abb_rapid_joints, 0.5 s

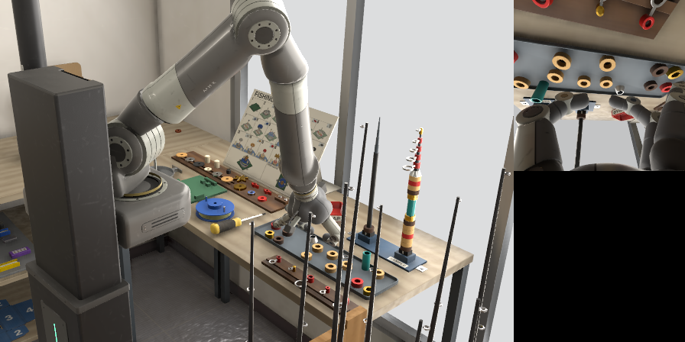R joints 61 41 31 132 -5 -8 -123, 510 -174 70, 45 9 -89, -6 100 7, 32, tips 0 -29 158, 30 122 160, 0 26 160, -30 124 157. Torso joints 795. Base. Camera -603 -1043 856, 65 65 -39, 71 -70 1
MoveAbsJ [60.7,41.0,31.3,131.9,-4.5,-8.0,-123.4], vmax, fine, tool0;
g_MoveTo 31.7;
Set_thumb [0.0,-29.0,158.1];
Set_index [30.3,121.9,159.6];
Set_middle [0.0,26.0,160.4];
Set_ring [-30.3,124.5,157.2];
Set_torso [794.6];
Set_base [0.0,0.0,0.0];

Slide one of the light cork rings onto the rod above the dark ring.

MoveAbsJ [59.2,43.7,29.1,136.9,2.8,-18.3,-123.2], vmax, fine, tool0;
g_MoveTo 32.1;
Set_thumb [0.0,-29.2,158.1];
Set_index [30.3,125.6,155.9];
Set_middle [0.0,26.1,160.3];
Set_ring [-30.3,124.0,157.4];
